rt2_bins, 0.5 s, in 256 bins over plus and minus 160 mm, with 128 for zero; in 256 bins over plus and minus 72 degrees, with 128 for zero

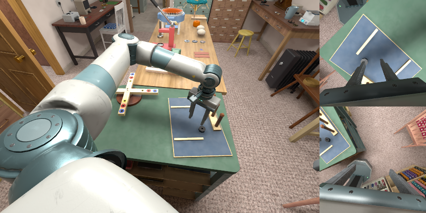R 467 -234 296, 0 0 -100, 0 -100 0, 128. L 554 190 87, -1 0 -100, -3 100 0, 56. Base. Head 41 48. Camera 115 52 646, 50 44 -74, 66 -75 0

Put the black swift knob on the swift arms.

0 128 128 128 128 128 128 0 131 110 109 128 128 132 143 128 128 128 128 128
